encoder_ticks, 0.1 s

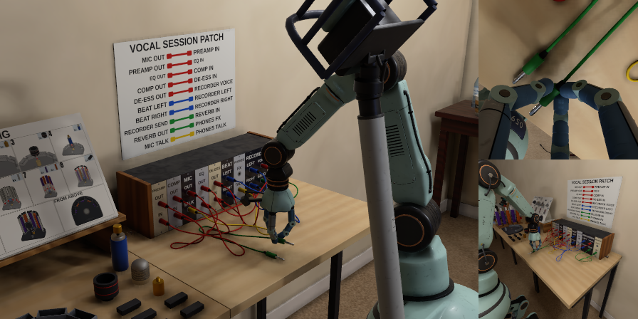R joints -15 0 128 -5 41 87, 316 88 46, -1 0 -100, 36 -93 0, 6, tips 0 -15 146, 7 6 144, -5 7 143. Torso joints 131. Base. Camera -597 1187 782, 65 -68 -33, -72 -69 0
1875,2049,3507,1997,2510,3040,6,0,-15,146,7,6,144,-5,7,143,131,0,0,2048

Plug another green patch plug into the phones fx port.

1888,2024,3465,2004,2577,2837,8,0,10,131,-9,-11,130,4,-12,133,131,0,0,2048
